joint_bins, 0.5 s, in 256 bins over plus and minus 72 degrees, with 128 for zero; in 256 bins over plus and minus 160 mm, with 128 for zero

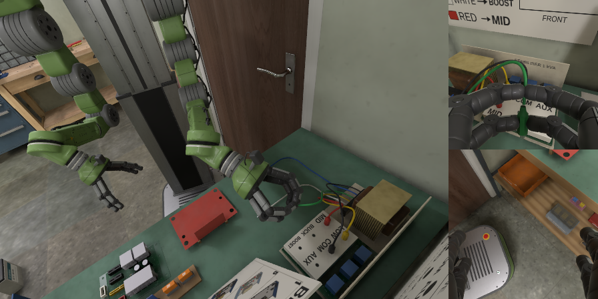R joints 9 -12 -5 134 86 -136 78, 364 -105 53, 18 52 -83, 92 -38 -4, 126, tips 18 -74 147, 18 74 147, -18 74 147, -18 -74 147. L joints -1 -4 34 73 114 64 -56, 665 337 135, 70 59 -39, 64 -77 -2, 0, tips 18 7 132, 18 -6 132, -18 -11 129, -18 11 129. Torso joints 728. Base. Camera 889 209 560, -74 4 -67, 23 95 -19

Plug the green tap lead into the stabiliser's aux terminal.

128 128 128 128 128 128 128 255 128 128 128 128 128 128 128 128 128 128 128 128 137 158 82 115 66 70 221 0 129 127 128 128 128 128 128 128 128 128 128 128 128 128 128 128
